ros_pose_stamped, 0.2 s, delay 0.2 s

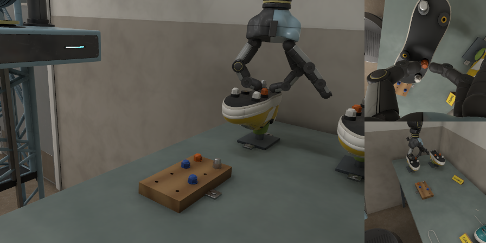R 596 345 953, 1 0 -100, 95 30 0, 16, tips 0 -21 158, 30 125 157, 0 18 160, -30 124 157. Camera 819 -349 1083, -52 80 -30, 83 55 6
pose: {position: {x: 0.5958, y: 0.3445, z: 0.9529}, orientation: {x: 0.592, y: 0.806, z: 0.001, w: 0.002}}
gripper: {position: 0.0157}
thumb: {thumb_x: 0.0000, thumb_y: -0.0208, thumb_z: 0.1582}
index: {index_x: 0.0303, index_y: 0.1248, index_z: 0.1569}
middle: {middle_x: 0.0000, middle_y: 0.0182, middle_z: 0.1603}
ring: {ring_x: -0.0303, ring_y: 0.1243, ring_z: 0.1568}

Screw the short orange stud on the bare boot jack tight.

pose: {position: {x: 0.5956, y: 0.3445, z: 0.9519}, orientation: {x: 0.536, y: 0.844, z: 0.001, w: 0.002}}
gripper: {position: 0.0159}
thumb: {thumb_x: 0.0000, thumb_y: -0.0207, thumb_z: 0.1582}
index: {index_x: 0.0303, index_y: 0.1248, index_z: 0.1570}
middle: {middle_x: 0.0000, middle_y: 0.0183, middle_z: 0.1602}
ring: {ring_x: -0.0303, ring_y: 0.1238, ring_z: 0.1575}
